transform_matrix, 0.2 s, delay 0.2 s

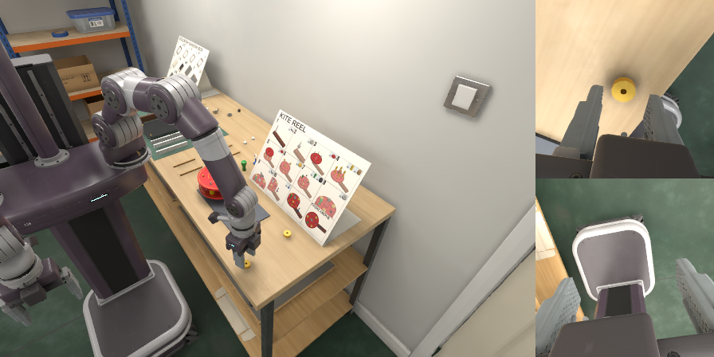R 334 -104 100, 0 0 -100, 0 -100 0, 94. L 455 345 45, 0 0 -100, 34 -94 0, 42. Base. Camera 896 93 755, -62 46 -64, 60 80 0
right matrix: 1.000 0.000 -0.002 0.334 0.000 -1.000 -0.001 -0.104 -0.002 0.001 -1.000 0.100; gripper: 0.094
left matrix: 0.940 0.340 0.002 0.455 0.340 -0.940 0.001 0.345 0.002 0.000 -1.000 0.045; gripper: 0.042
base: 0.000 0.000 0.000

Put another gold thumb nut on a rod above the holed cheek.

right matrix: 1.000 0.000 -0.002 0.334 0.000 -1.000 -0.002 -0.104 -0.002 0.002 -1.000 0.100
left matrix: 0.940 0.340 0.005 0.455 0.340 -0.940 0.002 0.346 0.005 0.000 -1.000 0.016
